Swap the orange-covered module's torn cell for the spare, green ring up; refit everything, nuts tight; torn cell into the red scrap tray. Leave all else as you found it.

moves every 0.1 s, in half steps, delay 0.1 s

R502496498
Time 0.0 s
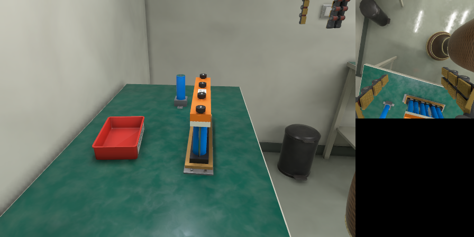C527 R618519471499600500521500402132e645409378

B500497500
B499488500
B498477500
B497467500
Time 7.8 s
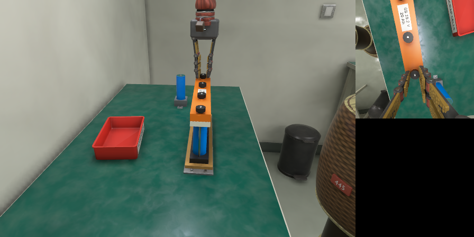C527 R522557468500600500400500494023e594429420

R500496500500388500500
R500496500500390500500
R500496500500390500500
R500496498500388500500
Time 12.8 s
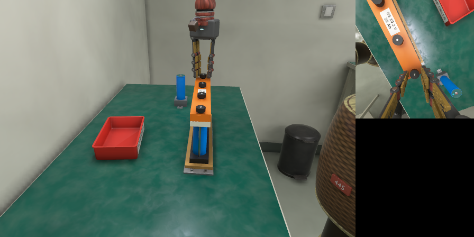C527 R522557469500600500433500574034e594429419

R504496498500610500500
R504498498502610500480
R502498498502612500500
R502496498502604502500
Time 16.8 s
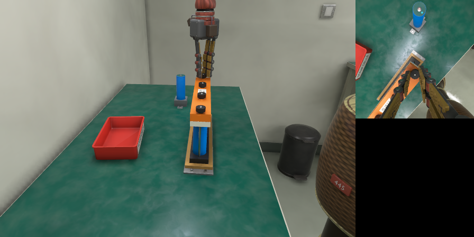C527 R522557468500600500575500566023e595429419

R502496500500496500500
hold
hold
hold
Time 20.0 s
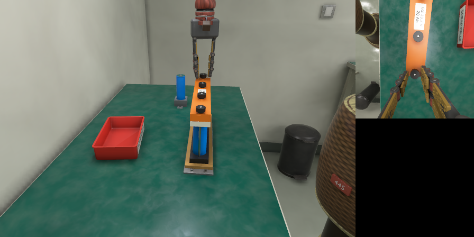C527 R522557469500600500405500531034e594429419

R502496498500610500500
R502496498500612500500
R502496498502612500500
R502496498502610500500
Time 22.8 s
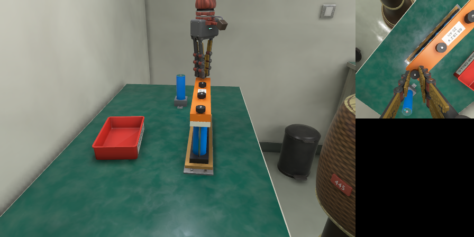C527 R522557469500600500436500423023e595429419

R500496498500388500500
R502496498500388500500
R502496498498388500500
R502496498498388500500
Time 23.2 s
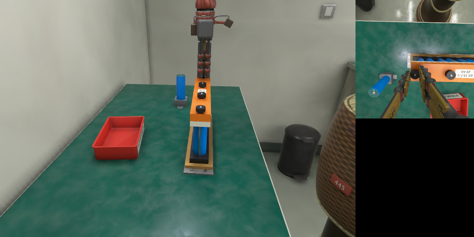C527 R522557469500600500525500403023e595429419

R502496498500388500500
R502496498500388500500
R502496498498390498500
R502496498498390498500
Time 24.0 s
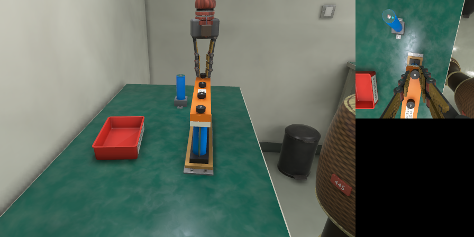C527 R522557469500600500594500535023e595429419

R504496498500396498511
R504496498500434498500
hold
R504496498500498500500
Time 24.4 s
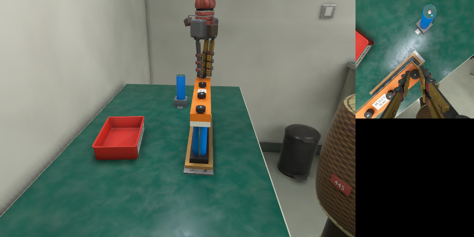C527 R522557469500600500573500568023e595429419

hold
R502496500500500500500
hold
hold
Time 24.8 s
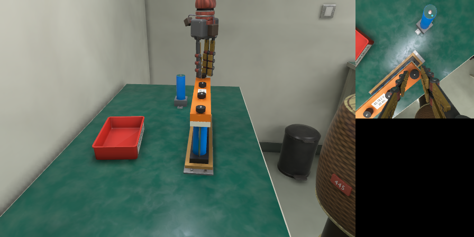C527 R522556469500600500573500569034e595429419

hold
hold
R504496498500546500500
R504496498500594500500
R502496498502610500500
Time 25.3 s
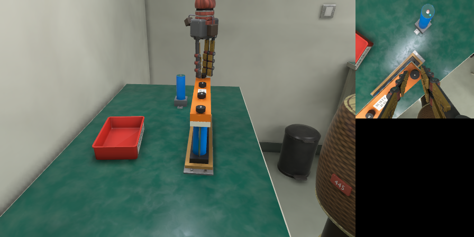C527 R522556469500600500592500540034e595429419

R502496498502610500500
R502496498500610500500
R504496498500612500500
R502496498502612500500
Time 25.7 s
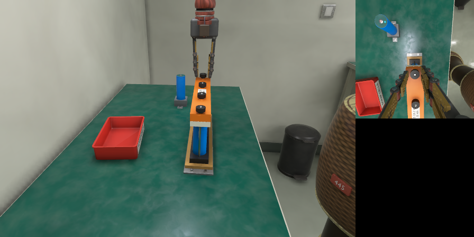C527 R522556469500600500591500459034e595429419

R502496498502610500500
R502496498502610500500
R504496498500612500500
R504496498500612500500
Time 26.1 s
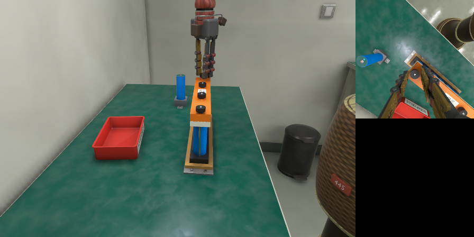C527 R522556469500600500541500409034e595429419

R502496500502610500500
R502498498502610500500
R502498498500612500500
R502496498500612502500
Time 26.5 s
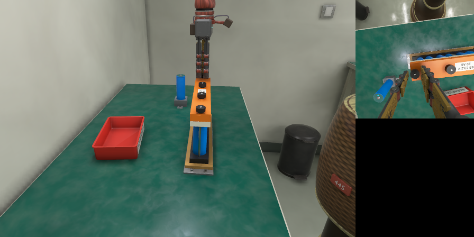C527 R522557469500600500459500409034e594430419

R502494498502610500500
R504496498502610500500
R502496498502610500500
R504496498500612500500
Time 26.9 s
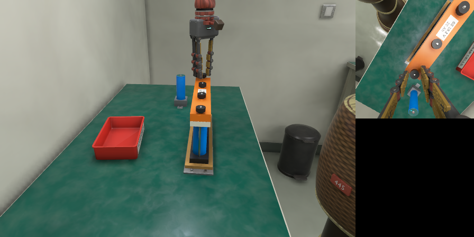C527 R522557469500600500405500469034e594429419

R502496498500612502500
R502496500502610502500
R502496498502610500500
R502496496500612500500
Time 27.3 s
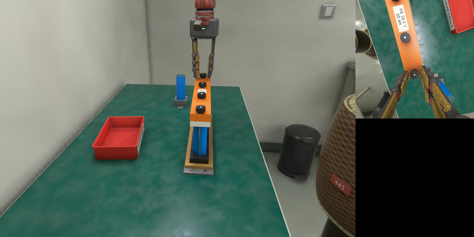C527 R522557469500600500413500550034e595429419

R502496498500612500500
R504496500502610500500
R504496498502610500480
R502496498502610502500
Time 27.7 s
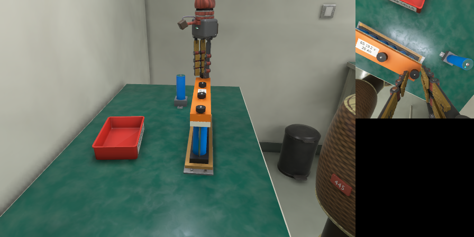C527 R522557469500600500489500599034e595429419

R502496498502604502500
R502496498500564500500
R502496498500522500500
R502496498500504500500
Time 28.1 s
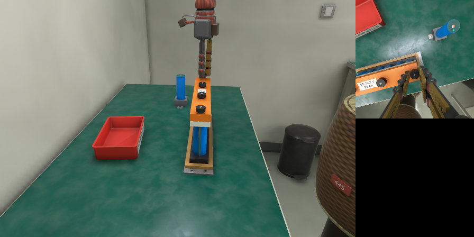C527 R522557468500600500538500592024e595429419

hold
hold
hold
R502496500500452500500
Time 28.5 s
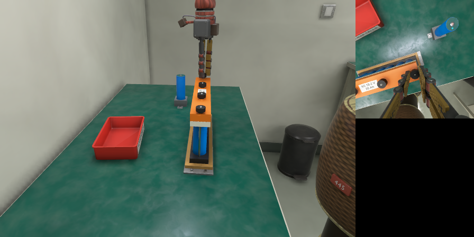C527 R522557468500600500538500592023e595429419

R502496500500406500500
R502496498500390500500
R502496498500390500500
R502496498498390500500
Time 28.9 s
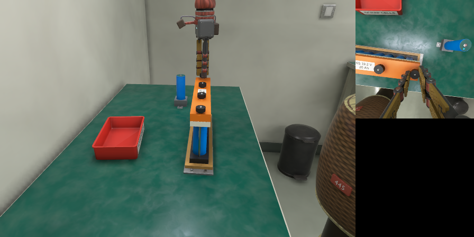C527 R522557468500600500464500593023e595429419

R502496498498388500500
R502496498498388500500
R502496498498390500500
R502496498498390500500
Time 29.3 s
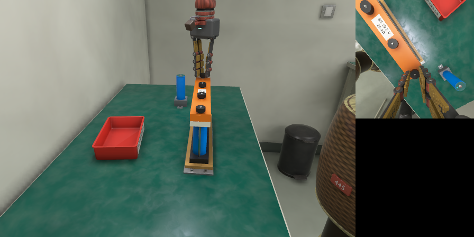C527 R522556469500600501407500536023e595429419

R502496498498388500500
R502496498498388498500
R502496498498390498500
R502496498498390500500
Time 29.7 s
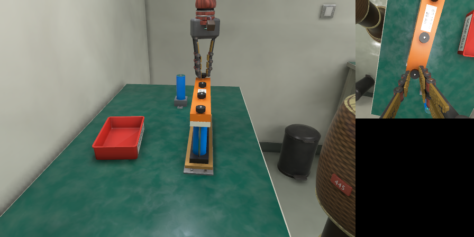C527 R522556469500600500407500464023e595429419

R502496498500388500500
R502496498500388500500
R502496498500390500500
R502496498500390500500
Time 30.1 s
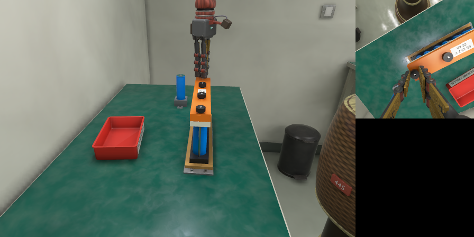C527 R522556469500600500473500404023e595429419

R502496498500388500500
R502496498498388500500
R502496498498388498500
R504496498500390500500
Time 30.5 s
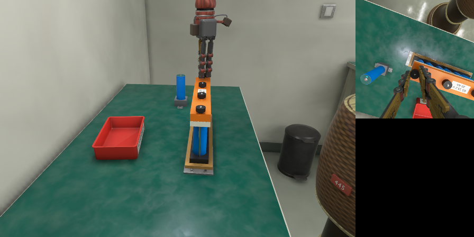C527 R522556469500600500545500411023e595430419

R504496498500390500500
R504496498498388500500
R504496498498388500500
R504496498500390500500
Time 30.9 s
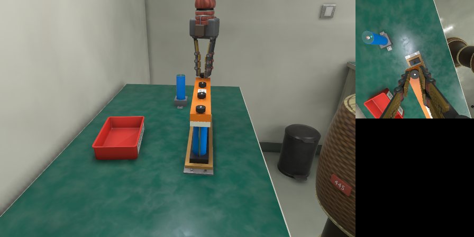C527 R522556469500600500597500474023e595429419

R502496498500390500500
R502496498500388500500
R502496500500396500511
R502496500500436500500
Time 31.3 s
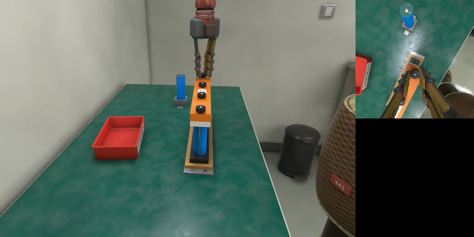C527 R522556468500600500585500553023e595429419

R502496500500476500500
hold
hold
hold
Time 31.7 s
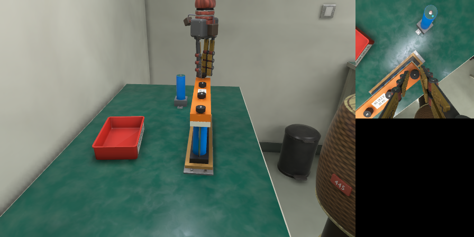C527 R522556469500600500573500569034e595429419

hold
hold
R504496498500546500500
R504496498500594500500
R502496498502610500500
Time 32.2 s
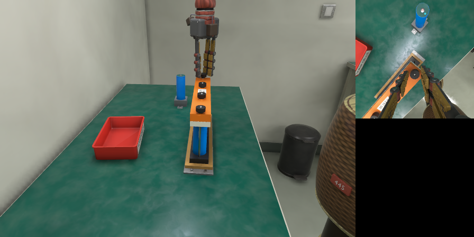C527 R522556469500600500595500531034e595429419

R502496498502610500500
R502496498500610500500
R504498498500610500500
R502498498502610500500
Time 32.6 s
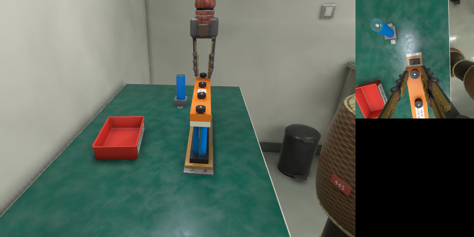C527 R522556469500600500592500460034e595429419

R502496498502610500500
R502494498500610500500
R504496498500610500480
R504498498502610500500
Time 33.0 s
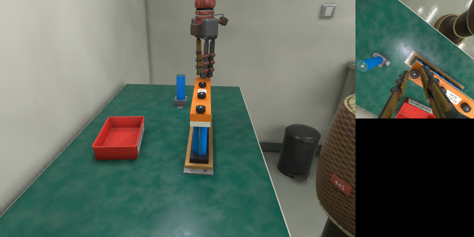C527 R522556469500600500522500402034e595429419

R502496498502602500500
R502496498500564500500
R502496498500524500500
hold
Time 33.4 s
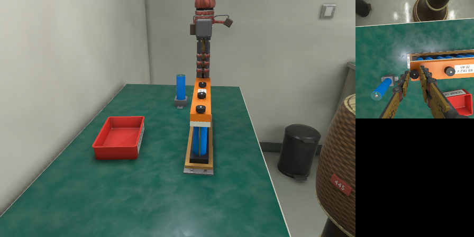C527 R522556469500600500483500401024e595430419

hold
hold
hold
R504496496498452500500
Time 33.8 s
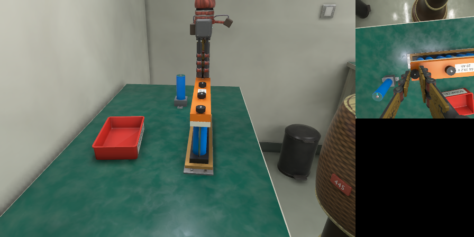C527 R522556469500600500483500402023e595429419

R504496496498406500500
R504496496498390500500
R504496496498388500500
R504496496498388500500
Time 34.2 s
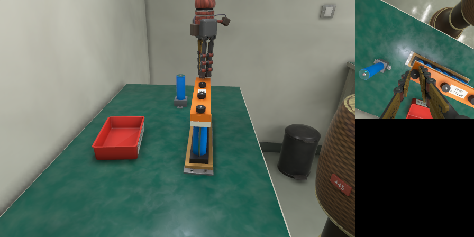C527 R522556469500600501563501422023e595429419

R504496498498388500500
R504496498498388500500
R504496498498388498500
R504496498498388498500
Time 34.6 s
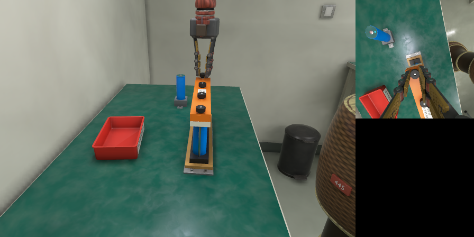C527 R522556468500600500600500495023e595429419

R504496498498390498500
R504496498500390498500
R502496498500398500500
R502492498500436500500
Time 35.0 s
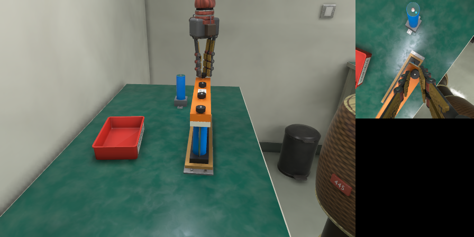C527 R522556468500600500576500565023e595429419

R502488500500476500500
R502488500
Re492490506
hold
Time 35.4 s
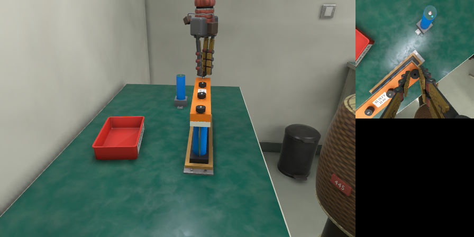C527 R522555469500600500573500569023e595429419

hold
R504480500500508500500
R506462504500522502500
R513456525502548502500
